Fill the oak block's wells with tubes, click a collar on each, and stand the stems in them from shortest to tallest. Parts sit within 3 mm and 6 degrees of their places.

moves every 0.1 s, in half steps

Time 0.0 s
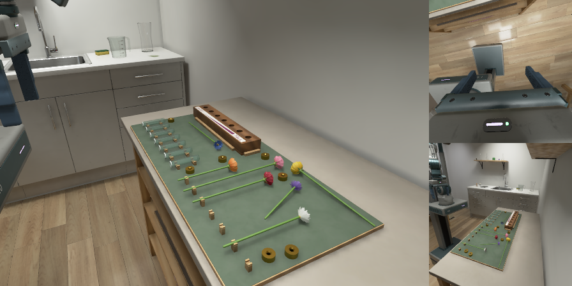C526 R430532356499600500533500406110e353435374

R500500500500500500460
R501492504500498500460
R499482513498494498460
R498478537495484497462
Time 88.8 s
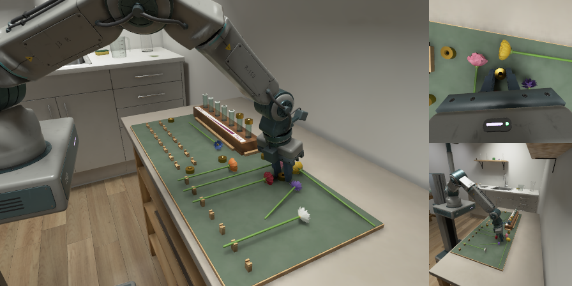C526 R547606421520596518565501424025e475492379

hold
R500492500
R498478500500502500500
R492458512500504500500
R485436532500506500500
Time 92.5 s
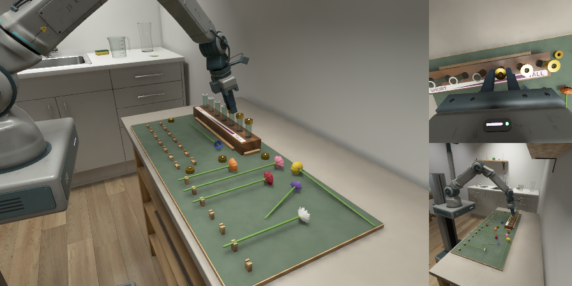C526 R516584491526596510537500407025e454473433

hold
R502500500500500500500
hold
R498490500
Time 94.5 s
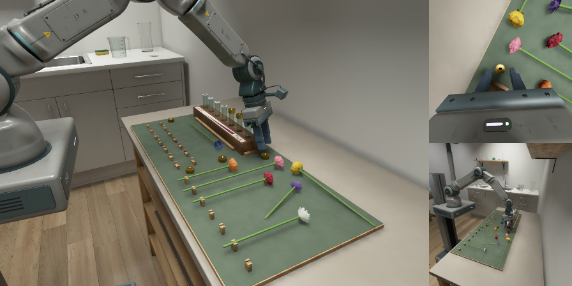C526 R538597449523596486450499413041e464484429

hold
R500500500
R502508500
R504522499
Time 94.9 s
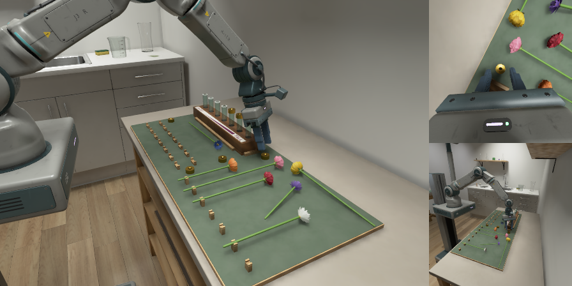C526 R538598449523596486451499413041e464484429

R503532497
R503536497
R504530499
R502520500
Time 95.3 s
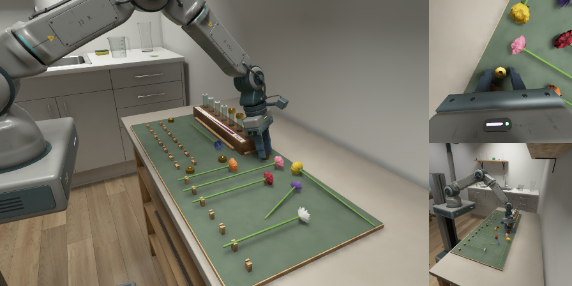C526 R539605449523596486451499413041e466489430

R502510500
hold
R500500500
hold
hold
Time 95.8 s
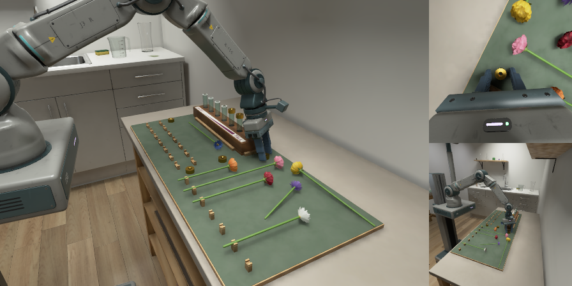C526 R539606449523596486451499413041e466490430

R500500500502500500460
hold
hold
hold
R500492500
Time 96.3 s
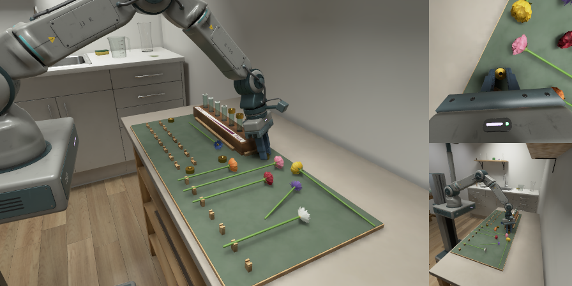C526 R539606449523596486451500413025e466490430

R500478500500498500500
R497454505500492500500
R491428514502484500500
R480406531504476499500
